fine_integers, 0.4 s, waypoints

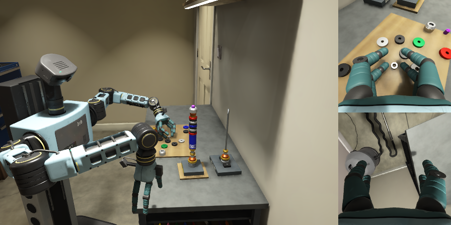R 529 -173 108, 0 0 -100, 0 100 0, 112, tips 19 -66 131, 19 66 131, -19 66 131, -19 -66 131. L 410 420 39, 61 -54 -58, -66 -75 0, 26, tips 19 21 132, 19 -21 131, -19 -21 131, -19 21 131. Base. Camera 810 -774 658, -30 88 -36, 95 31 -2
52936,-17265,10815,3,-31392,12,11170,1858,-6584,13116,1857,6569,13122,-1857,6569,13122,-1857,-6568,13122,40976,41958,3877,23713,-8923,12287,2591,1857,2128,13152,1857,-2083,13098,-1857,-2092,13131,-1857,2111,13132,0,0,0

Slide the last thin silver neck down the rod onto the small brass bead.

52933,-17269,10821,2,-31388,-11,11170,1858,-6583,13116,1857,6567,13122,-1857,6567,13122,-1857,-6567,13122,40982,41922,3567,23685,-8950,12384,1194,1857,1257,13157,1857,-1397,13099,-1857,-1268,13136,-1857,1286,13137,-9,8,0
